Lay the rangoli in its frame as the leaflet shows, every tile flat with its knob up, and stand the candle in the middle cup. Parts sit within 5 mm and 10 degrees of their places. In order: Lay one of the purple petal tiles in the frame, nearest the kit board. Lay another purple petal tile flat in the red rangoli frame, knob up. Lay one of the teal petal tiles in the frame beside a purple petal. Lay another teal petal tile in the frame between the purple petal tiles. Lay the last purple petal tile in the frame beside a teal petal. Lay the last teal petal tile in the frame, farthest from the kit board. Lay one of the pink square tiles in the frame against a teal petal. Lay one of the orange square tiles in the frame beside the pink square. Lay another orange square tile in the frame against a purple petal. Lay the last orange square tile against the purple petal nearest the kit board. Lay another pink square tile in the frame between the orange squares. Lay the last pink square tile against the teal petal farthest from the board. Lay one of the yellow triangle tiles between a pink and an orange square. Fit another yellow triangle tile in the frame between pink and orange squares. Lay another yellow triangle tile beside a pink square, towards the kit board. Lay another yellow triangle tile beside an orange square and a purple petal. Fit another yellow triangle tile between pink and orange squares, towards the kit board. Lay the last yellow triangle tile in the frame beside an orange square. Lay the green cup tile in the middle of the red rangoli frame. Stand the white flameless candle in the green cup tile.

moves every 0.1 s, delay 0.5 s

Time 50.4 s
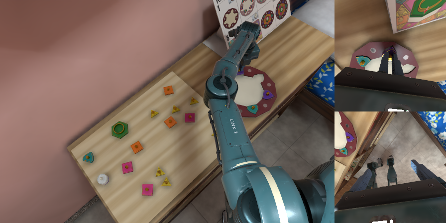C563 R634655339500600500600500506110e703610312 L557704395500600500598500519011e523635329

hold
L500500500500500500510
L500500500500500500509
hold
hold
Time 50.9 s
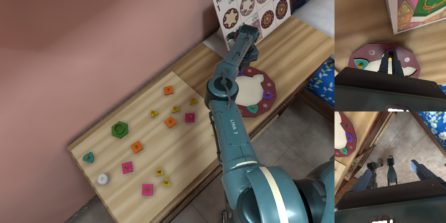C563 R634655339500600500600499506110e703610312 L557706395500600500598500519011e524636329

L500497500
L500491500
L497481498
L492471495500499500500
L481469488e466480493
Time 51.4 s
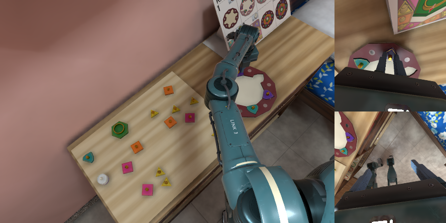C563 R634655339500600500600500506110e703610312 L557706395500600500598500519020e524636329

L468478480500498500500e453483486
L458487474500497500500e447491480
L454495472499498500500e450495476
L454499471499498500500e453496472
L454500471500497500500e457496471
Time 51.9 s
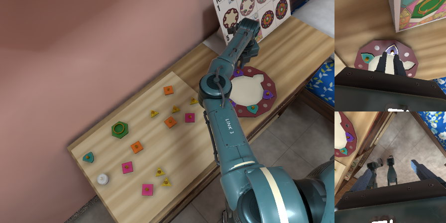C563 R634655339500600500600500506110e703610312 L553695393500600501598500520020e515630328

L454501471499497500500
L454501471499498500500
L454500471500498500500
L455500472500497500500
L455500472499497500500
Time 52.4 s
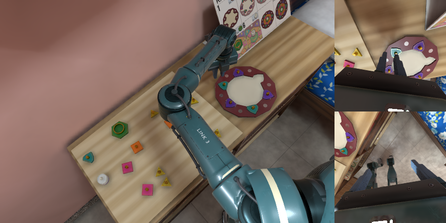C563 R634655338500600500600500506110e703610312 L528692379500600501597500525020e487626315

L455501472499498500500e478497464
L454501471500498500500e480495463
L454500472500498500500
L454500471500497500500
L455500472500497500500
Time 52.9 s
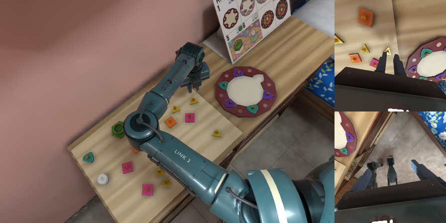C563 R634655339500600500600500506110e703611312 L502692364500600501596500529020e469626296

L454500471
L455500472499498500500
L455501472500497500500
L454501472500497501500
L455500472500497501500
